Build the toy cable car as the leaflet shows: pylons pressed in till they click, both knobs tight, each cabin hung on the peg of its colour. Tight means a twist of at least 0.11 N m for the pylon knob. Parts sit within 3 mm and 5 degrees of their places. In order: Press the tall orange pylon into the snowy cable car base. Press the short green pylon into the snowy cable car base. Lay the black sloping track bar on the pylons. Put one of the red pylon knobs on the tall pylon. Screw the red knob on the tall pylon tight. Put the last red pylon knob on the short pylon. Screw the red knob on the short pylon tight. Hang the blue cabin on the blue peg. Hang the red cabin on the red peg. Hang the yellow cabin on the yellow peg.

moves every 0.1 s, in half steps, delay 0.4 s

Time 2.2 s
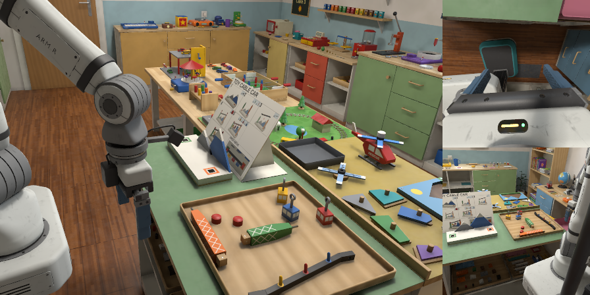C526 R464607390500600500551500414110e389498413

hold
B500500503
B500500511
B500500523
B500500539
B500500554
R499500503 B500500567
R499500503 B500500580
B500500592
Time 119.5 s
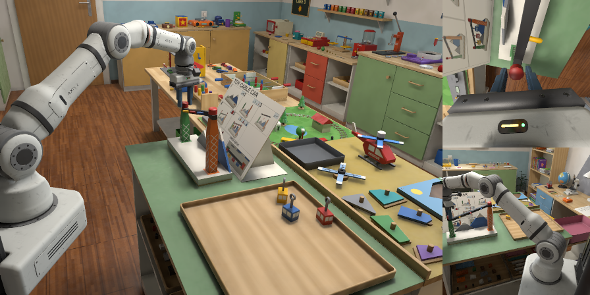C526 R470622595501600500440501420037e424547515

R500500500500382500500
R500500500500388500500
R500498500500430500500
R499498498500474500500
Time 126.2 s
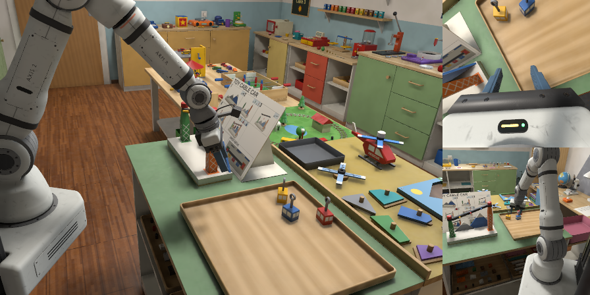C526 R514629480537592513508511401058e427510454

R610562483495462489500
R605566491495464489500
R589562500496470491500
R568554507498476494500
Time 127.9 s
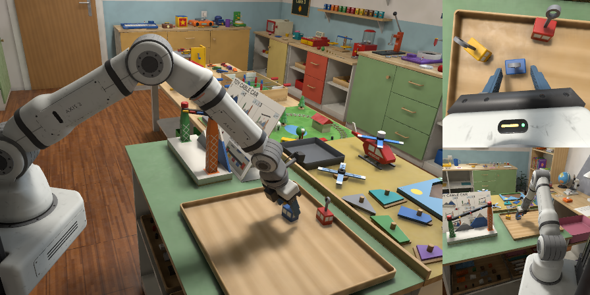C526 R559659474539588526556500417058e466547451

hold
hold
R500500500500500500460
R500500500500500500460
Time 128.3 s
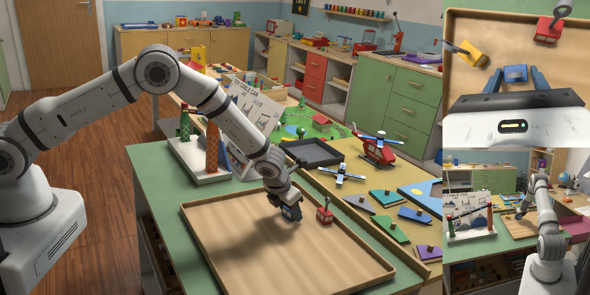C526 R561664476539588526556500417058e468551452

R500500500500500500460
R500500500500500500460
R500500500500500500460
R500500500500500500490
R500488500500500500490
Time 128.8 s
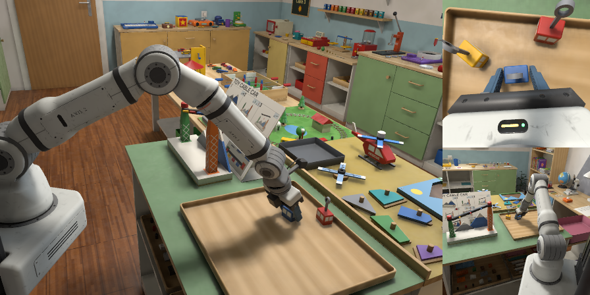C526 R561664476539588526556500417045e468551452

R500468500500500500490
R486446507501500502500
R460430523499502506500
R433426541498504508500
R409436552498504511500
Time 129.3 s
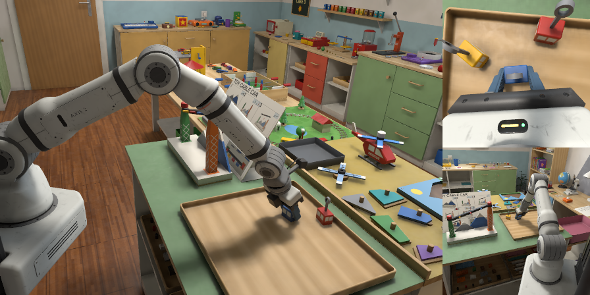C526 R561663476539588526556500417043e467549452

R397448558497504509500
R392456559497504509500
R390460558496504508500
R390464558496504505500
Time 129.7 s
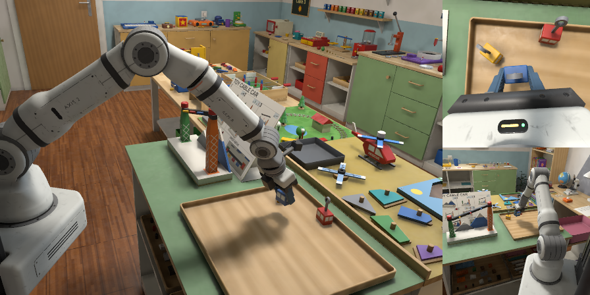C526 R551648482536590525554502416043e457535456

R391466560498504504500
R391468560498504504500
R392468561497504502500
R391468564496506501500
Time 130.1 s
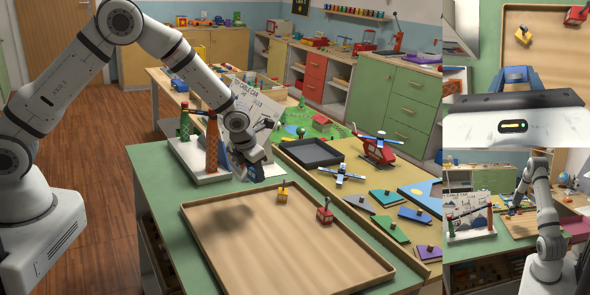C526 R529639494532592522551502414043e441521462

R392468566497506499500
R396470568499506498500
R401472575501506497500
R408472585502506496500
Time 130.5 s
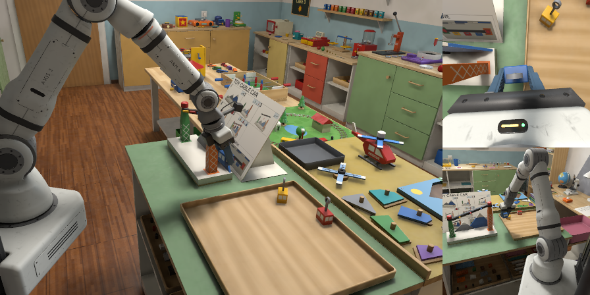C526 R506632507532593519548501412043e425512466

R433478589504506495500
R472488587505506494500
R504502570504504495500
R523506545
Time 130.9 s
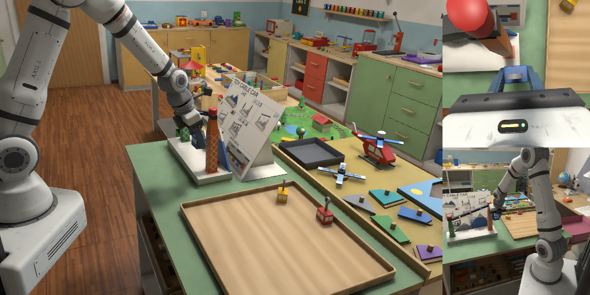C526 R484626523535592516544499410043e411507470

R525506522
R518504509
R509502503
hold
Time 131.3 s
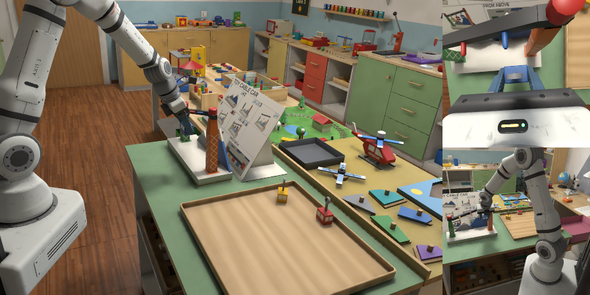C526 R480624539539590517541499409043e411510477

R502500499
hold
hold
R507500503
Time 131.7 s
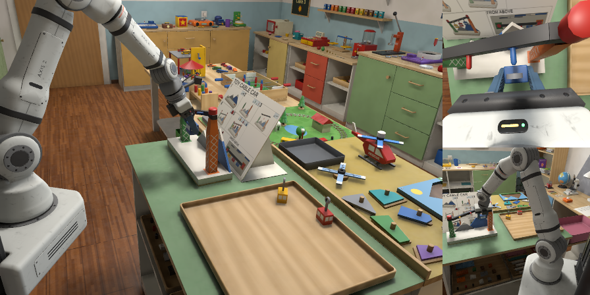C526 R483625541539590517541500409043e413511478

R512500507
R514502507
R513502505
R513502505
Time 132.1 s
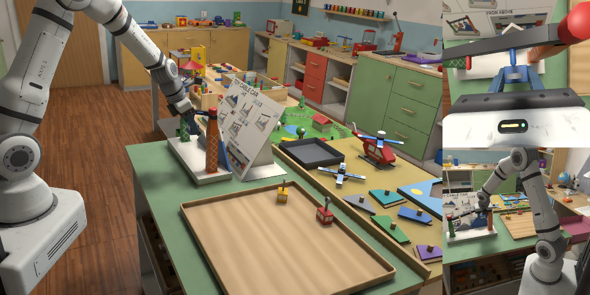C526 R483625542539590517541500409043e413511478

R514502507
R514504507
R514504507
R509504503
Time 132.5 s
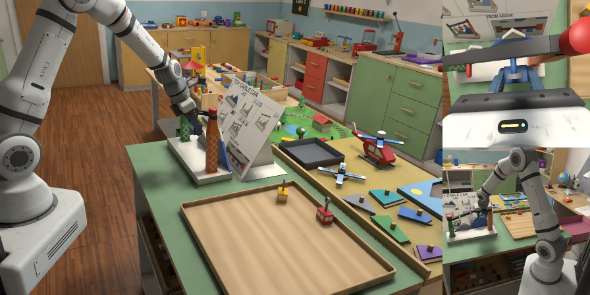C526 R487625543539590517541500409043e415513480

R504504502
hold
hold
R500500500500500500515
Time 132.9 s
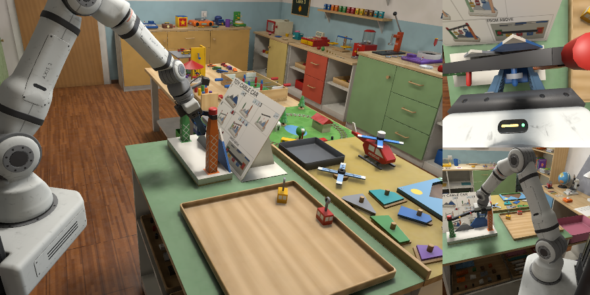C526 R489627544539590517541499409043e417514481

hold
hold
hold
hold
hold
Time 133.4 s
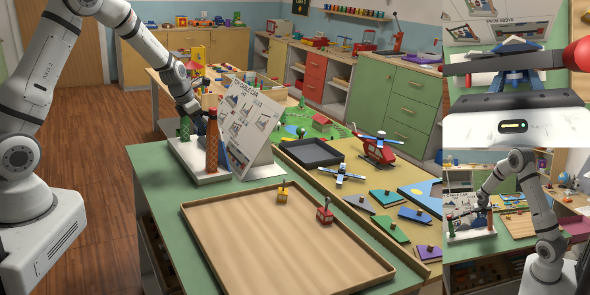C526 R489627544539590517541500409046e417514481

R499500498
R482494491
R459488479
R428478462
R414476445
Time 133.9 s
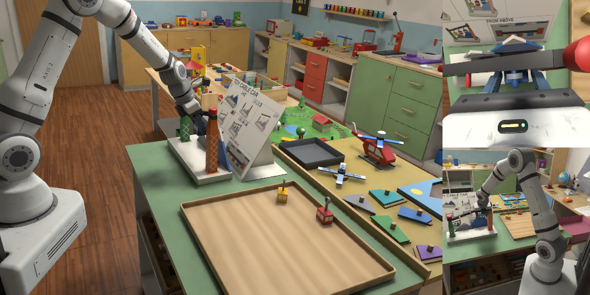C526 R489627544539590517541500409058e417514481

R441482417500504500500
R487494392498506501500
R543508393497506502500
R584518407498506501500
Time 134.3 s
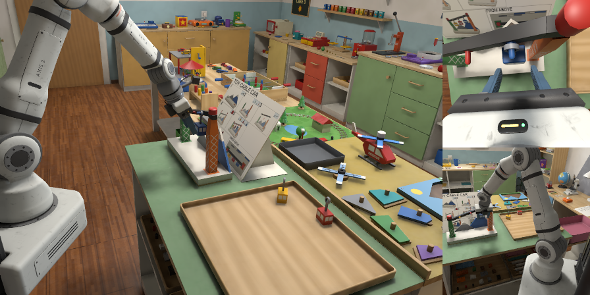C526 R476623537540590518541500409058e408508474

R606524421498506501500
R613524428498506501500
R618522435500504500500
R623524438500504500500
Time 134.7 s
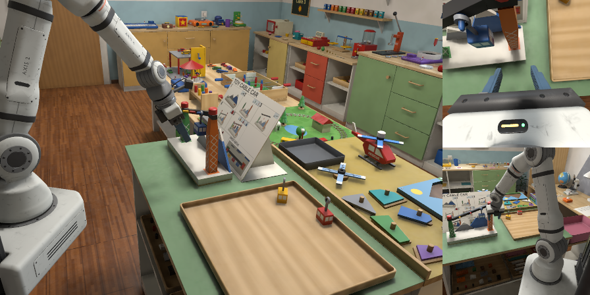C526 R482624516540590515538499407058e408505464

R625526442
R624528445501504497500
R624528447
R625528449501502497500
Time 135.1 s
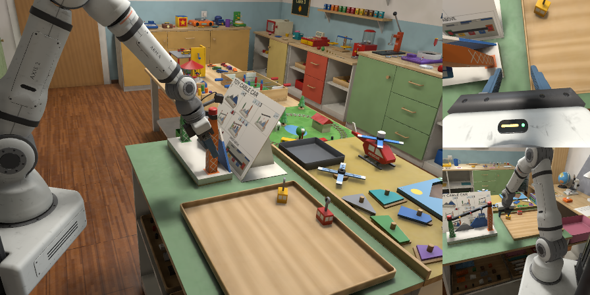C526 R506629501539591514534500406058e423510463

R625530449501502497500
R626530451502504496500
R624532452
R624536452502502496500
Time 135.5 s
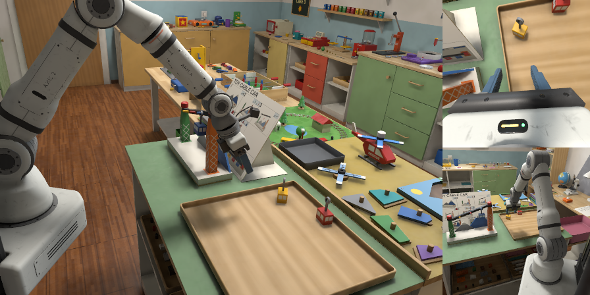C526 R532635490540591514533500405058e441521460

R624540455501502494500
R621544457501504494500
R600546466501502494500
R576546477
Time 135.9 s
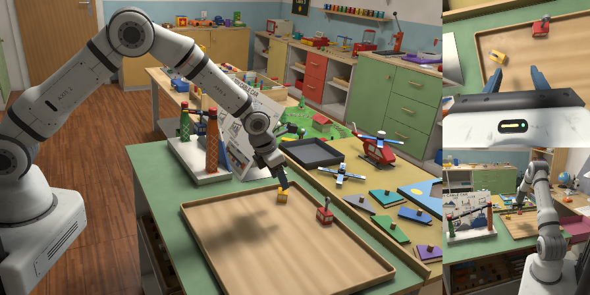C526 R558642479542590514531500405058e458536456

R548538492
R526530499501502497500
R511516502
R504506502
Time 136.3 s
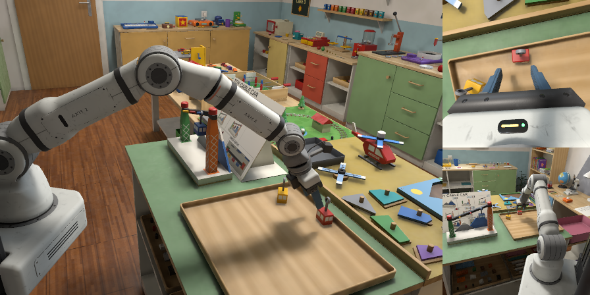C526 R578651471544589514530500404058e471555453

hold
hold
R507512503
R513526505499502498500
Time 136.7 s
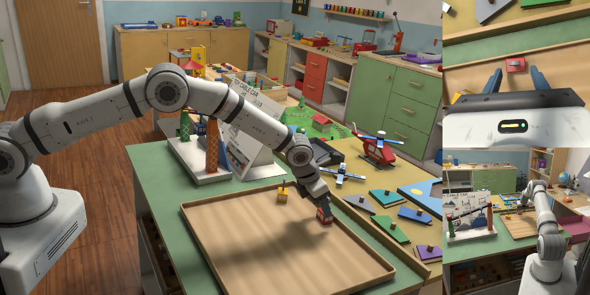C526 R582656471545588514529500404058e473561453

R516536506497502499500
R516532506
R514524503
R508516502
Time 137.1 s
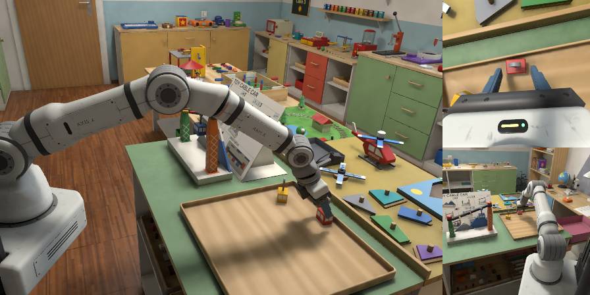C526 R583658471546588513528500404058e474564453

R503508501
hold
hold
R500500500500500500460
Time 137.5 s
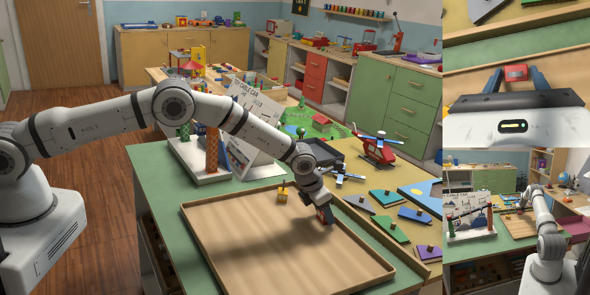C526 R586664472546588512528499404058e476571454

R500500500500500500460
R500500500500500500460
R500500500500500500460
R500500500500500500490
R500500500500500500490
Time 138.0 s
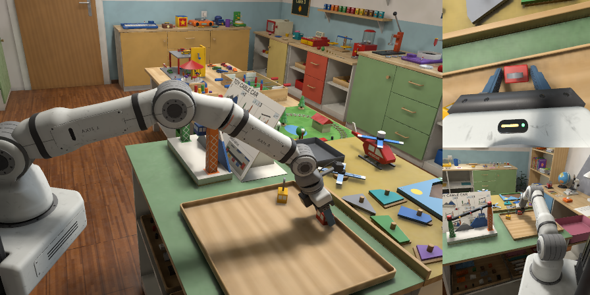C526 R586664472546588512528499404049e476571454

R499496498500500500490
R499478498
R496456501
R477428499
R454412497500498500500
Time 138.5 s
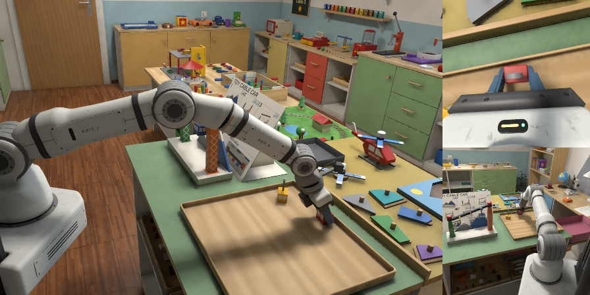C526 R586664472546588512528499404043e476571454

R430404500
R413412504499498503500
R402422509499498503500
R395430513499496503500
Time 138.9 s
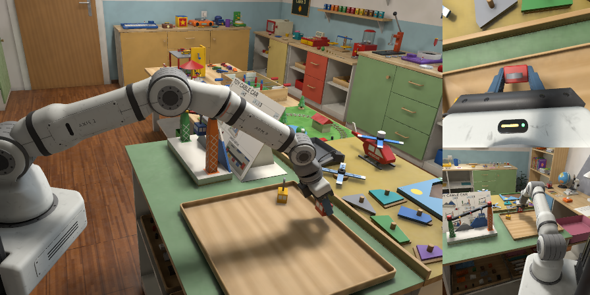C526 R582651472546588513528499404043e472557454

R388438520499496503500
R385446527499496503500
R385458534
R384466540499498503500
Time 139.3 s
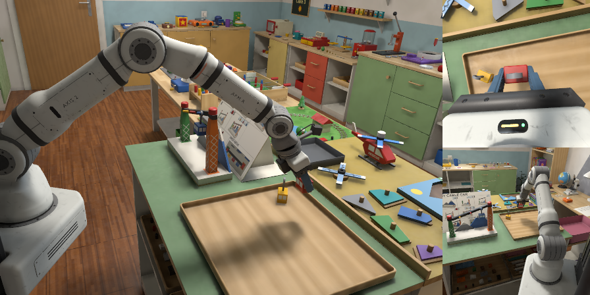C526 R562633474546588513530499405043e456533453

R383474545499496503500
R384480550499496503500
R387488558
R389494564499498503500
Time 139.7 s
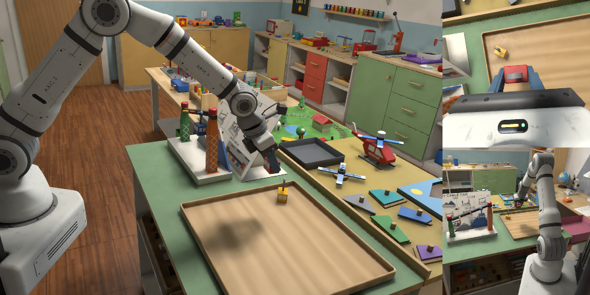C526 R538624481545588514532499405043e438517455

R390500570499496503500
R395506574499496503500
R400510580499496503500
R404512587
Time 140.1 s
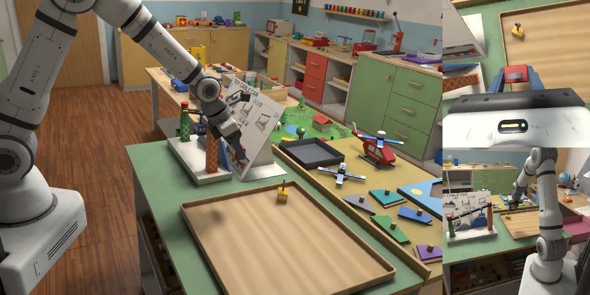C526 R514621492544589515534499406043e422508458

R410516592499496503500
R417518598
R424520602501496502500
R432520607501496502500
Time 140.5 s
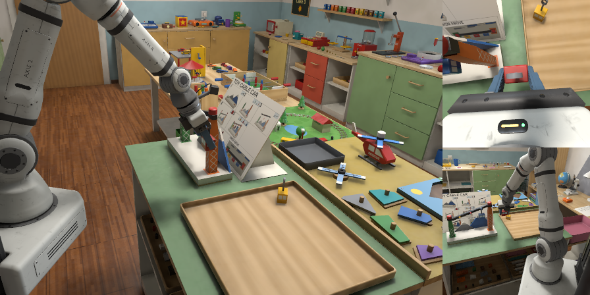C526 R493622509542589515536499407043e412505462

R444520613501496502500
R458518616501496502500
R478514609501496502500
R496510594
